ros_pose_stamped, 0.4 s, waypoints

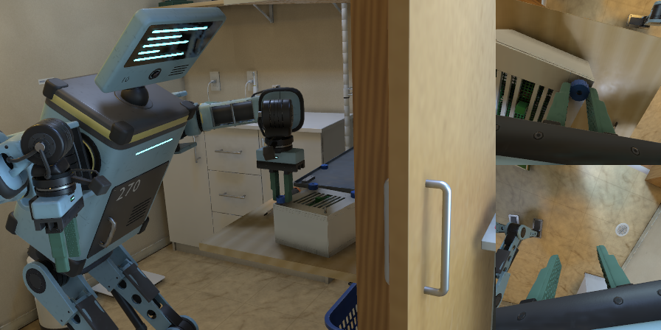R 290 -473 172, 0 0 -100, 39 -92 0, 50. L 495 55 122, 0 0 -100, -98 17 0, 24. Base. Camera 939 -1121 542, -40 88 -26, 92 39 -7
right_pose: {position: {x: 0.2896, y: -0.4727, z: 0.1719}, orientation: {x: -0.980, y: -0.199, z: 0.000, w: 0.000}}
right_gripper: {position: 0.0504}
left_pose: {position: {x: 0.4954, y: 0.0555, z: 0.1221}, orientation: {x: -0.642, y: 0.766, z: 0.002, w: 0.001}}
left_gripper: {position: 0.0236}
base: {forward: 0.0000, left: 0.0000, turn_left: 0.000}

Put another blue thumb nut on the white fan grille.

right_pose: {position: {x: 0.2898, y: -0.4728, z: 0.1718}, orientation: {x: -0.980, y: -0.199, z: 0.000, w: 0.001}}
left_pose: {position: {x: 0.4977, y: 0.0533, z: 0.1221}, orientation: {x: -0.323, y: 0.947, z: 0.003, w: 0.000}}
left_gripper: {position: 0.0003}
